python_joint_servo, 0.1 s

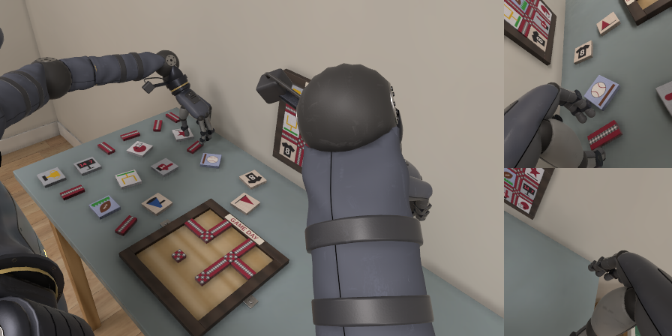R joints 119 71 -74 117 -89 98 -135, 437 -312 377, 0 0 -100, 100 0 0, 96, tips 15 -12 123, 21 106 124, 4 106 125, -13 107 122, -28 104 102. L joints 75 49 -79 51 118 -71 -75, 627 374 45, 0 0 -100, -38 93 0, 43, tips 15 -18 124, 24 -76 126, 7 -76 125, -10 -40 66, -21 -39 59. Torso joints 633. Camera 108 -479 721, 52 59 -62, 78 -62 7
right.servo_j([2.074, 1.245, -1.296, 2.041, -1.548, 1.716, -2.350])
right.gripper.move(0.096)
right.move_thumb(0.015, -0.012, 0.123)
right.move_index(0.021, 0.106, 0.124)
right.move_middle(0.004, 0.106, 0.125)
right.move_ring(-0.013, 0.107, 0.122)
right.move_little(-0.028, 0.104, 0.102)
left.servo_j([1.309, 0.859, -1.377, 0.887, 2.068, -1.240, -1.306])
left.gripper.move(0.043)
left.move_thumb(0.015, -0.018, 0.124)
left.move_index(0.024, -0.076, 0.126)
left.move_middle(0.007, -0.076, 0.125)
left.move_ring(-0.010, -0.040, 0.066)
left.move_little(-0.021, -0.039, 0.059)
torso.move(0.633)

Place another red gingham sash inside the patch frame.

left.servo_j([1.310, 0.860, -1.378, 0.890, 2.067, -1.239, -1.304])
left.gripper.move(0.038)
left.move_thumb(0.015, -0.022, 0.124)
left.move_index(0.024, -0.071, 0.126)
left.move_middle(0.007, -0.071, 0.125)
left.move_little(-0.021, -0.040, 0.059)
